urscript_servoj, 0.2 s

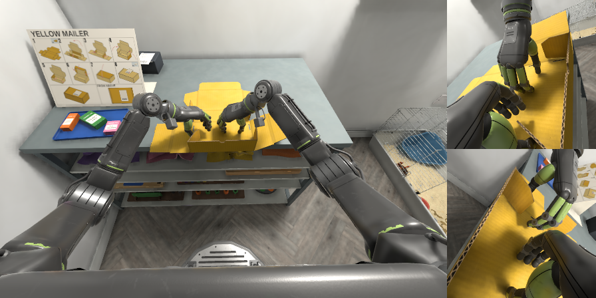R joints 51 13 -38 71 62 -78 -52, 565 -44 19, 11 -3 -99, 15 99 -1, 45, tips 15 16 125, 21 76 125, 4 77 125, -12 78 122, -28 80 110. L joints 39 21 -29 87 63 -73 -23, 539 76 38, -2 -22 -98, -58 79 -16, 46, tips 14 -17 124, 21 -78 125, 4 -77 125, -12 -78 122, -28 -80 109. Torso joints 375. Base. Head -1 54. Camera 93 -1 535, 59 -1 -81, -2 -100 0
servoj([0.8825, 0.2303, -0.6639, 1.2318, 1.0846, -1.3668, -0.9053]) # right
rq_move(136) # right
set_thumb([0.015, 0.016, 0.125]) # right
set_index([0.021, 0.076, 0.125]) # right
set_middle([0.004, 0.077, 0.125]) # right
set_ring([-0.012, 0.078, 0.122]) # right
set_little([-0.028, 0.080, 0.110]) # right
servoj([0.6883, 0.3741, -0.5020, 1.5121, 1.1020, -1.2721, -0.3984]) # left
rq_move(134) # left
set_thumb([0.014, -0.017, 0.124]) # left
set_index([0.021, -0.078, 0.125]) # left
set_middle([0.004, -0.077, 0.125]) # left
set_ring([-0.012, -0.078, 0.122]) # left
set_little([-0.028, -0.080, 0.109]) # left
set_torso([0.375])
set_base([0.000, 0.000, 0.0000])
set_head([-0.0192, 0.9373])

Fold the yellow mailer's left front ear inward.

servoj([0.8778, 0.2259, -0.6802, 1.2141, 1.0644, -1.3623, -0.9078]) # right
rq_move(124) # right
set_thumb([0.016, 0.016, 0.125]) # right
set_index([0.021, 0.084, 0.126]) # right
servoj([0.7352, 0.3339, -0.5367, 1.4343, 1.1851, -1.3343, -0.5049]) # left
rq_move(139) # left
set_thumb([0.015, -0.019, 0.124]) # left
set_middle([0.004, -0.078, 0.125]) # left
set_base([0.000, 0.000, 0.0004])
